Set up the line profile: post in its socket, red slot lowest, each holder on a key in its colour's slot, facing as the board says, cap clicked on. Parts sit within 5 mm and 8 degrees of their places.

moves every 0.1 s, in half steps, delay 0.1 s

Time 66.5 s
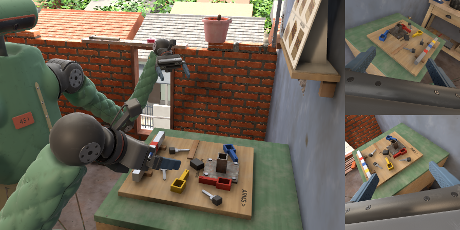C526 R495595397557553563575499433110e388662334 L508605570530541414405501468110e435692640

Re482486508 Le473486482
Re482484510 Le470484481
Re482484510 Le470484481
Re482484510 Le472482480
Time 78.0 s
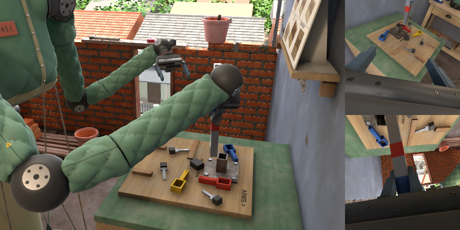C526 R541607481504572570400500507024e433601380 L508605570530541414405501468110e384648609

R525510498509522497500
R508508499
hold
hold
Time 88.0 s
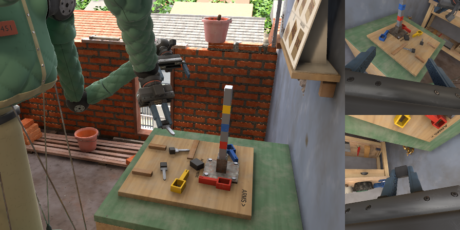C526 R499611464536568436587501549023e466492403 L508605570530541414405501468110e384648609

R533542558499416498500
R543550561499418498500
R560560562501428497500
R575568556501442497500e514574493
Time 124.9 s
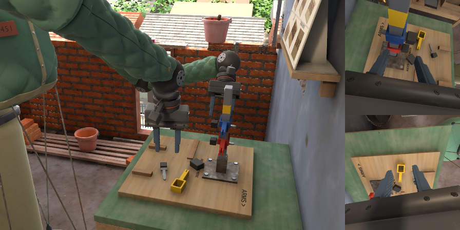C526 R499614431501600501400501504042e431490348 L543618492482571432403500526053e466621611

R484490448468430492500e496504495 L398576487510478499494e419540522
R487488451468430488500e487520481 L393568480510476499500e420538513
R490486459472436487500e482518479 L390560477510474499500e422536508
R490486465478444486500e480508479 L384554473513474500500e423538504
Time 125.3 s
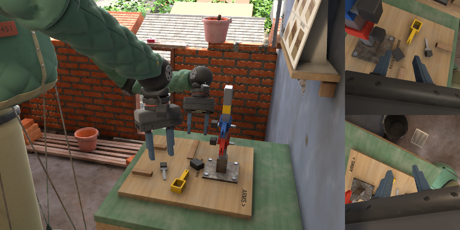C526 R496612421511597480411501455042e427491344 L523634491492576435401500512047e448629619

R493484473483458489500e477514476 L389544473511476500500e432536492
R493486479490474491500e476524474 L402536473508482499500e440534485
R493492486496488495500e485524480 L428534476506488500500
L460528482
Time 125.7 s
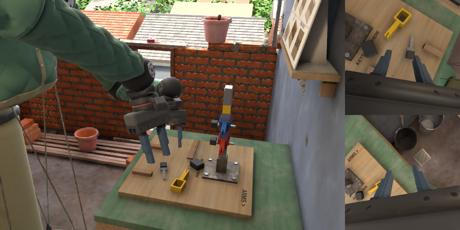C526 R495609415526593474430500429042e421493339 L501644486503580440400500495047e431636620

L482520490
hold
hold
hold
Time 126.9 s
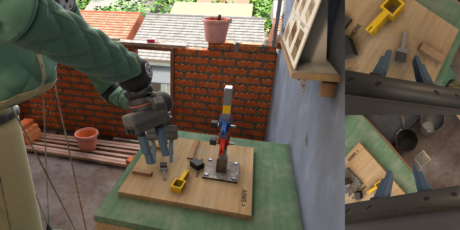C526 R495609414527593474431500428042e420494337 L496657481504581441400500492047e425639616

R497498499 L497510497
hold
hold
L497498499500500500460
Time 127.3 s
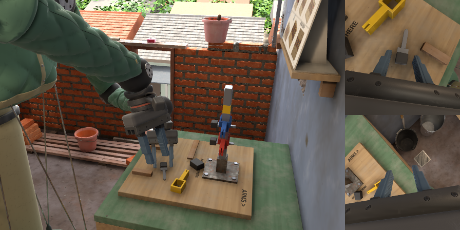C526 R495609414527593474431500428042e420494337 L496660480505581441400500492047e424640616

L497498499500500500460
L497498499500500500460
L497496499500500500472
hold
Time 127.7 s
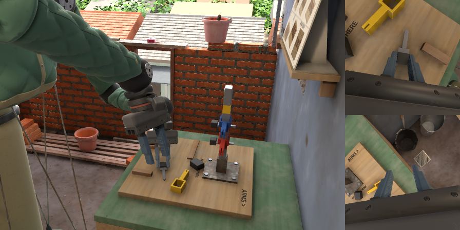C526 R495609414527593474431500428042e420494337 L496660480504581441400500492024e424640615

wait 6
L497500499
hold
hold
hold
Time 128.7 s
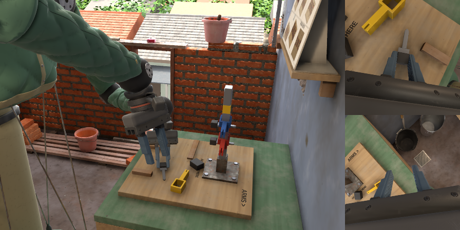C526 R495609414527593474431500428042e420494337 L496660480504581441400500492023e424640615

L498486501
L500470500500498500500e511506488
L509444501499488498500
L517422500497476499500
L529404503496458499500
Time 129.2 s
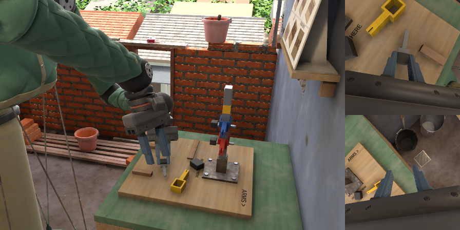C526 R495609414527593474431500428042e420494337 L497655480506581441401500489023e425641615

L537398504493444498500e490532440
L542400506494434496500e484540419
L542404506494432496500e491540408
L535420505496442495500e502530415
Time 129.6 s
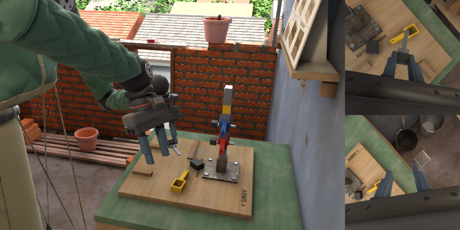C526 R495609414527593474431500428042e420494337 L504635481528578444411500454023e423646605

L527442505497456497500e509522429
L523450505497462497500e523512445
L522452503499466496500e575478503
L520456502499470496500e631432566
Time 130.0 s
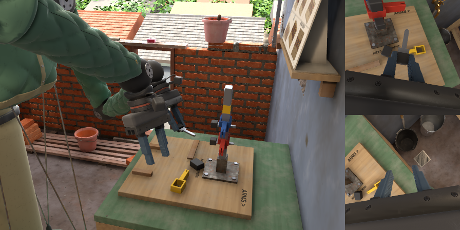C526 R495609414527593474431500428042e420494337 L511622483548576456433499426023e423651591

L520460503499474496500e658400593
L519464506499476498500e654390582
L518464504499476498500e639392559
L518464502497476499500e621402536
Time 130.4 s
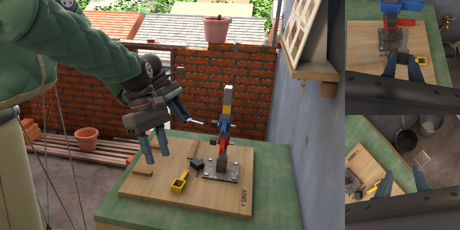C526 R495609414527593474431500428042e420494337 L516613483558574466449501414023e450634606

L524456502497474499500e608414513
L537444502499470498500e602422488
L542448500499472498500e583436477
L533466497499484498500e554456483
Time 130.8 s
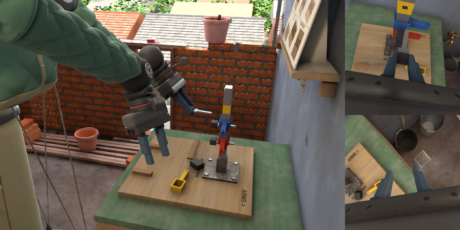C526 R495609414527593474431500428042e420494337 L522605484565573477467500406023e473615610

L520484497e530476494
hold
hold
hold
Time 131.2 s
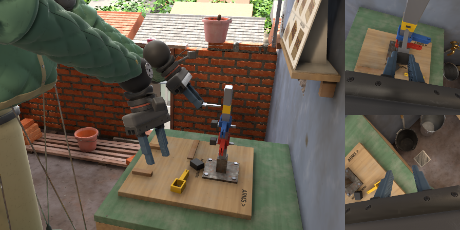C526 R495609414527593474431500428042e420494337 L527601484566573482474500403023e481609609

hold
hold
hold
L497496497
hold
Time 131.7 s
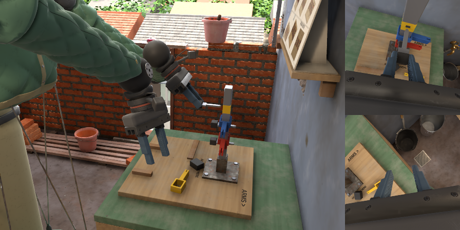C526 R495609414527593474431500428042e420494337 L527601484567572482474500403023e481609609

hold
hold
L497498499
L499498496e513486500
L502498495e520476502
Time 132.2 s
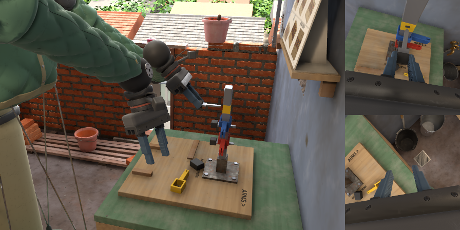C526 R495609414527593474431500428042e420494337 L527601483566572482474500403023e481609609

L507496495e520476502
L508496497501502502500e515482499
L508496497e511488496
L509498497e506494494
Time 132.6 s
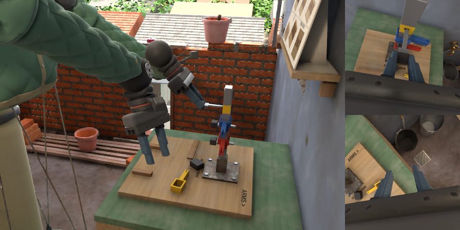C526 R495609414527593474431500428042e420494337 L529601483566573482473500404023e484604610

L509498495e506500492
L509496495
L507498495
L509498497
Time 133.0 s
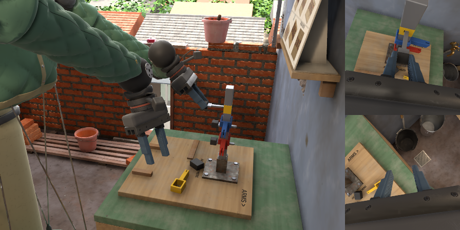C526 R495609414527593474431500428042e420494337 L531601482566573482473500404023e485603610

L509498497
L509496495
L509498495
L509498495
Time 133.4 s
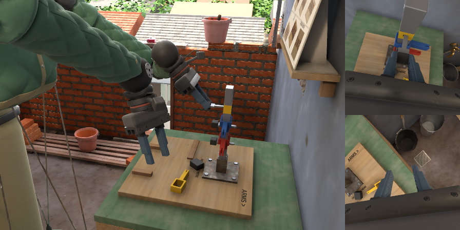C526 R495609414527593474431500428042e420494337 L534601481566573482473500404023e486603609

L508498497
L508498497
L509498497
L509498495
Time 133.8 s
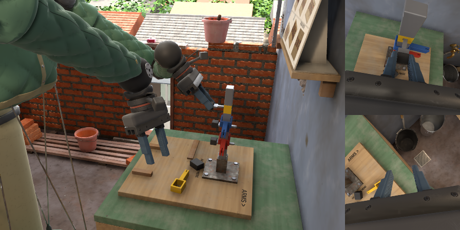C526 R495609414527593474431500428042e420494337 L536601481566573482473500404023e486603609

L509498495
L507498495
L509498495
L509498495
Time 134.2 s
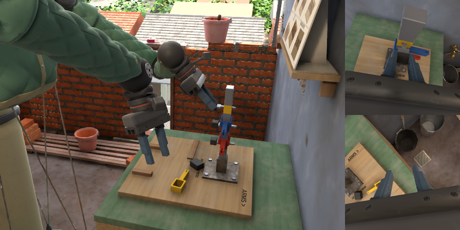C526 R495609414527593474431500428042e420494337 L539601480566573482473500404023e487603608

L507498495
hold
L499498498
hold
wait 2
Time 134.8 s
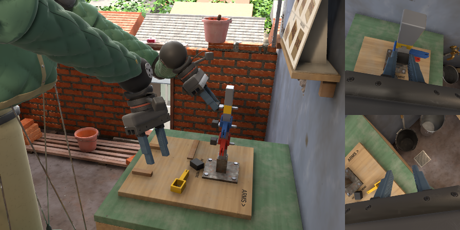C526 R495609414527593474431500428042e420494337 L540601480566573482473500404023e487603607

L501498497
L503498497
L503498497
L501498497
hold
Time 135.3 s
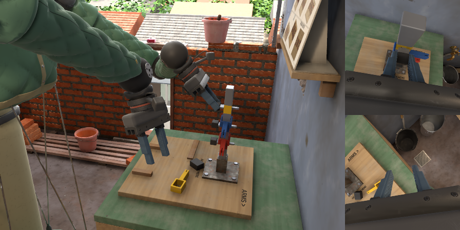C526 R495609414527593474431500428042e420494337 L541601479566573482473500404023e487602607

L499498498
hold
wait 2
L497498499500500500519
hold
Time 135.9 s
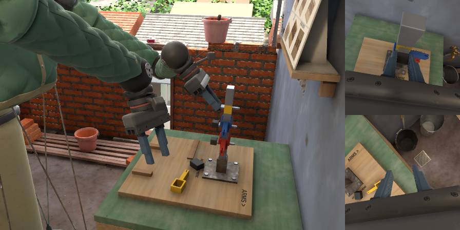C526 R495609414527593474431500428042e420494337 L541601479566573482473500404023e488602607

hold
hold
L490496501500498500500e504496494
L480498503501494504500e510492492
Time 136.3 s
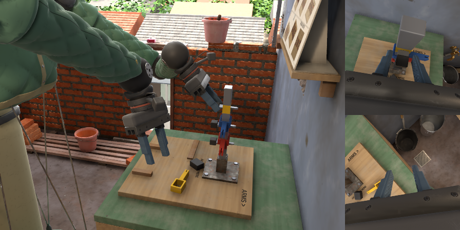C526 R495609414527593474431500428042e420494337 L541601479566573482473500404042e488602607

L468510505503482509500e519486483
L457530504503466520500e529484467
L449552501502452531497e537480453
L446566496501440540500e542476445
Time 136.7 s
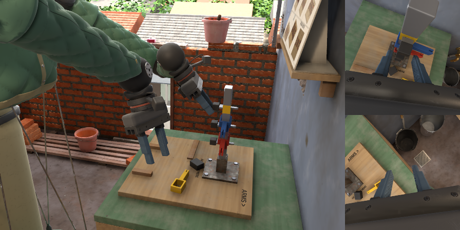C526 R495609414527593474431500428042e420494337 L535606480560579494490499400042e491600604

L444572492497432546500e543472447
L447574487491428546500e536472458
L449572482484428544500e528474471
L453568476478428541500e523472486
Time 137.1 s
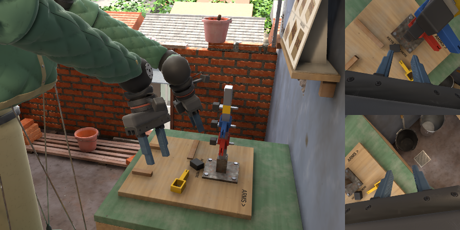C526 R495609414527593474431500428042e420494337 L524621478531594512538500408039e498594595

L458568470471428540497e504496494
L462570463468426537500e477538500
L468572458466432529500
L475572458469442521500
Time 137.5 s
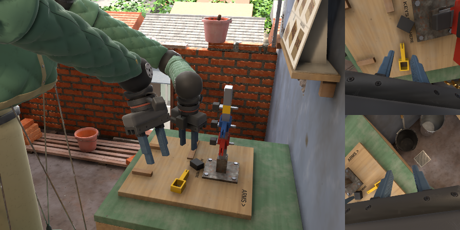C526 R495609414527593474431500428042e420494337 L516636472500600501579500439036e499594595

L484560467477460512500
L490548478486478507500
L496526489
L497510497
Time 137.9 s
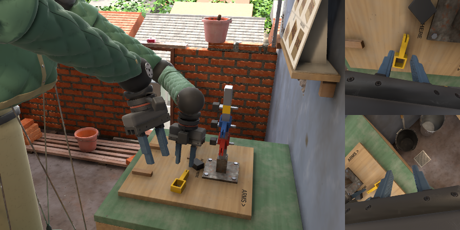C526 R495609414527593474431500428042e420494337 L514648466493599486592501461036e490605596

L497500499
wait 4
L498496501
hold
hold
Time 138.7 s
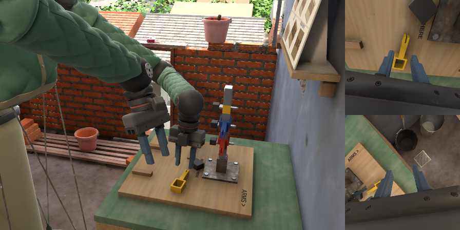C526 R495609414527593474431500428042e420494337 L514649466493599486592500460036e490606596

hold
L497506499
L497518497
L494534496
L494542496
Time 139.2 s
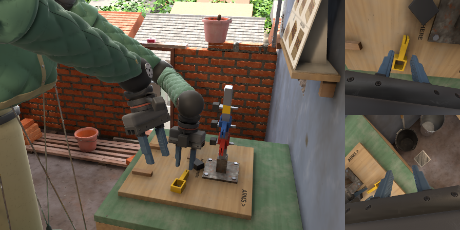C526 R495609414527593474431500428042e420494337 L514651466493599486592500460036e489607596

L496542495
L497534497
L497522497
L497510499
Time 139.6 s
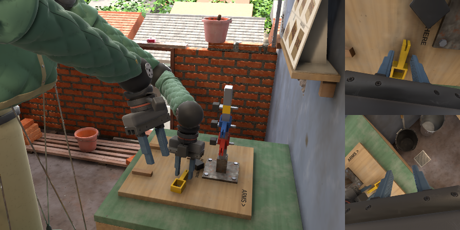C526 R495609414527593474431500428042e420494337 L513660465493599486592501460036e487610596

hold
hold
L497496499499500498464
hold
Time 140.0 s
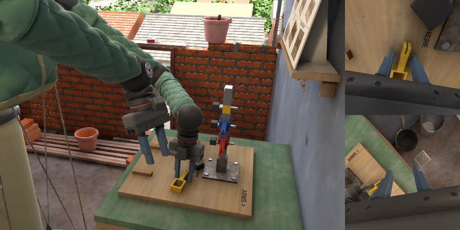C526 R495609414527593474431500428042e420494337 L513661465493599486592500460036e486610595

hold
hold
hold
hold
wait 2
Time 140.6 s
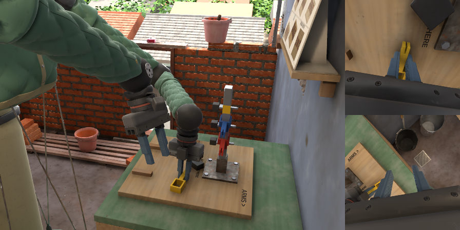C526 R495609414527593474431500428042e420494337 L513661465494599485592500460013e486610596

L496486499
L496470499
L492442503
L487418505
L482392508500504500500e529464498
